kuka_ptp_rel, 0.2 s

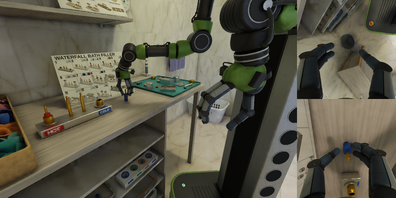R joints 2 -1 91 -24 -62 -136, 496 -269 45, -5 4 -100, -77 64 6, 30, tips 0 -24 145, 12 23 147, -12 23 147. L joints 0 -44 136 0 -110 0, 209 220 132, 38 0 -93, -93 0 -38, 60, tips 0 39 145, 12 -38 146, -12 -38 146. Torso joints 768. Base. Camera 393 521 314, -4 -93 -36, -100 5 -2

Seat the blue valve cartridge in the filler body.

R: GRIP(19.8)
R: SET_thumb({thumb_x 0.0, thumb_y 4.5, thumb_z 0.0})
R: SET_index({index_x 0.0, index_y -6.5, index_z 0.1})
R: SET_middle({middle_x 0.0, middle_y -5.3, middle_z -0.1})
L: GRIP(60.5)
